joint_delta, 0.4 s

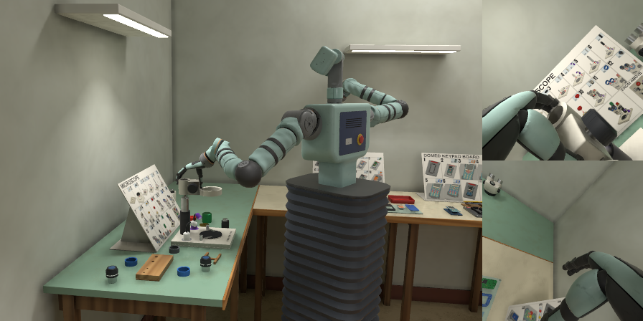R joints -52 85 78 117 126 -89 36, 303 -476 482, 1 0 -100, 100 7 0, 81, tips 13 -10 103, 18 89 104, 3 90 105. L joints -3 59 -1 125 46 -95 95, 409 439 240, 18 8 -98, -79 -57 -20, 81, tips 13 10 103, 19 -90 103, 4 -86 107. Torso joints 336. Base. Camera -843 1513 631, 66 -73 -17, -74 -67 2

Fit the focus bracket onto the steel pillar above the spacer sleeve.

R500499500500500500499500t500500500i500500500m500500500 L496495496494490513496489t498473501i497536503m502525498 B500500500
